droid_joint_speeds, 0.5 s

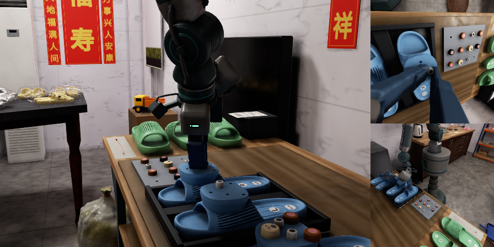R joints -37 45 110 62 21 -22, 436 404 97, 0 40 -92, -1 92 40, 10. Torso joints 264. Camera 489 -287 322, -11 97 -22, 99 11 0

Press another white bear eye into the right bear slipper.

[0.00, -0.08, 0.03, -0.11, 0.02, 0.11, 0.91, 0.000]
